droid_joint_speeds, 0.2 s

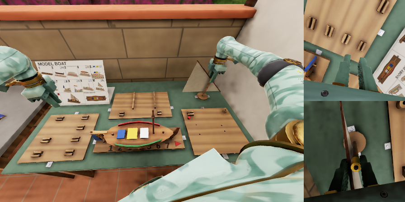R joints 83 64 -78 49 117 -106 -50, 482 -623 153, -4 -4 -100, -93 37 2, 22. L joints 91 31 -81 64 121 -115 -29, 601 253 200, 0 0 -100, 99 -16 0, 16. Torso joints 347. Base. Head -24 49. Camera 135 -32 568, 60 -27 -75, -41 -91 0

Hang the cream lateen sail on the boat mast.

[0.17, 0.07, 0.03, 0.13, 0.08, -0.28, 0.19, 1.00, 0.00, 0.02, 0.00, 0.02, 0.00, 0.00, 0.00, 0.85, 0.000, 0.000, 0.000, 0.00, 0.00, 0.00]
